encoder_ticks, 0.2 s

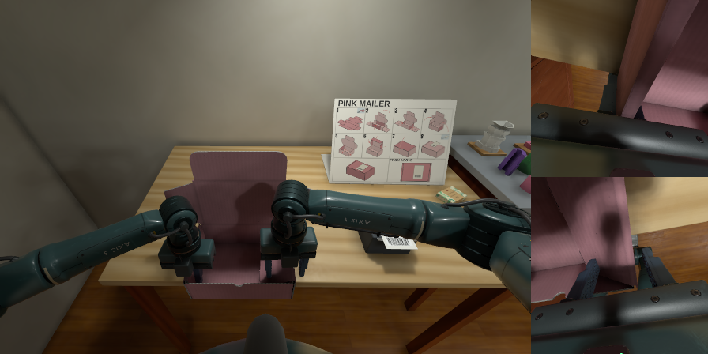R joints 65 23 -86 102 -109 90 -105, 380 -45 71, -8 0 -100, 4 -100 0, 64. L joints 46 40 -69 102 -116 92 -124, 382 172 17, -16 0 -99, 0 -100 0, 9. Torso joints 437. Base. Head 0 40. Camera 112 -1 575, 77 0 -64, 0 -100 0
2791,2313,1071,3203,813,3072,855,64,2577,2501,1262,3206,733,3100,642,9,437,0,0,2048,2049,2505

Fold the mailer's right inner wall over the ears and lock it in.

2775,2300,1064,3147,833,3064,815,53,2569,2497,1258,3188,734,3091,632,7,436,0,0,2048,2049,2505
